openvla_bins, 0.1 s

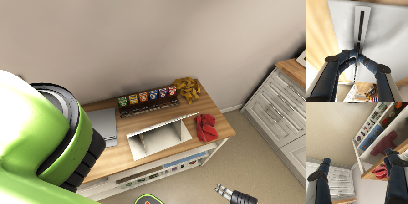R 382 460 723, 2 29 96, -84 -51 18, 126, tips 0 -75 146, 12 74 147, -12 74 147. L -569 272 964, 36 56 75, -19 -74 64, 0, tips 0 8 145, 12 -7 146, -12 -8 146. Base. Head 32 52. Camera 976, 0 -61 -79

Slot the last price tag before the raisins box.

128 128 128 128 128 128 255 128 128 128 128 128 128 128 128 128 128 126 126 128 128 128 0 128 128 128 128 128 128 128 128 128 128 128 128 128 128
